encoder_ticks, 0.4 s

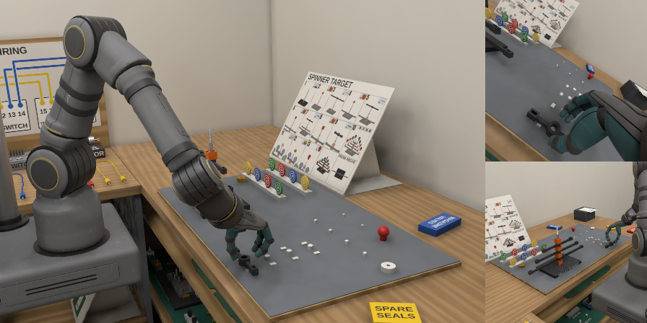R joints 42 19 -18 121 62 53 -98, 345 -231 42, 0 28 -96, 100 -1 0, 31, tips 13 17 104, 20 61 105, 5 61 105. Torso joints 492. Base. Camera -5 -1045 487, 38 88 -29, 91 -41 -4
2529,2265,1845,3420,2758,2646,931,31,13,17,104,20,61,105,5,61,105,492,0,0,2048

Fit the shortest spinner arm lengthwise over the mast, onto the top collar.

2529,2277,1854,3437,2783,2627,901,31,14,17,104,20,62,105,5,61,105,492,0,0,2048
